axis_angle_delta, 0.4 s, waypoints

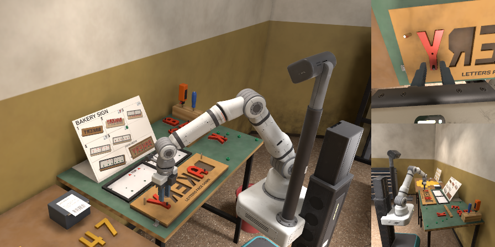R 262 549 890, 0 0 -100, 25 -97 0, 28. Base. Camera -559 1229 1762, 65 -61 -45, -66 -75 6

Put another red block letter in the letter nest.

position: 0.0 0.0 3.3; rotation: -0.95 0.31 -0.06 0.1
